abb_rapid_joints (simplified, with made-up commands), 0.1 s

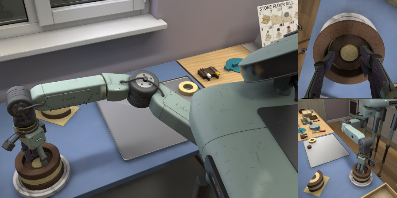R joints -40 107 -94 65 -73 94 -28, 410 604 97, 0 0 -100, 73 68 0, 57. Torso joints 568. Base. Camera -283 361 872, 77 -14 -62, -16 -99 2
MoveAbsJ [-40.1,106.8,-93.7,64.6,-73.3,94.0,-28.1], v10, fine, tool0;
g_MoveTo 57.1;
Set_torso [568.0];
Set_base [0.0,0.0,0.0];

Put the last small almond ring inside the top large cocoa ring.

MoveAbsJ [-40.2,108.4,-92.8,63.3,-72.4,95.8,-28.8], v150, fine, tool0;
Set_base [-0.1,0.0,0.0];
